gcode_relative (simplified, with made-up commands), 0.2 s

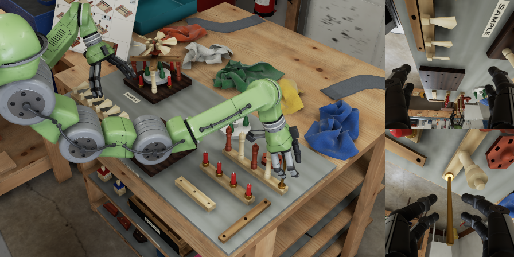R 627 -505 975, 20 -32 -93, 85 52 0, 40, tips 19 -28 146, 18 28 147, -18 28 146, -18 -28 146. L 490 142 1008, 4 -50 -87, 100 9 0, 126, tips 18 74 147, 18 -74 147, -18 -74 147, -18 74 147. Base. Camera -177 -999 1885, 51 57 -64, 73 -68 -2

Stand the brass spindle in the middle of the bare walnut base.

T1 G91 G1 X0.0 Y0.0 Z0.0 A0.0 B0.0 C0.0 S32.5
T1 M100 (thumb) 0.0 4.1 0.0
T1 M100 (index) 0.0 -4.2 -0.2
T1 M100 (middle) 0.0 -4.2 0.0
T1 M100 (ring) 0.0 3.5 -0.1
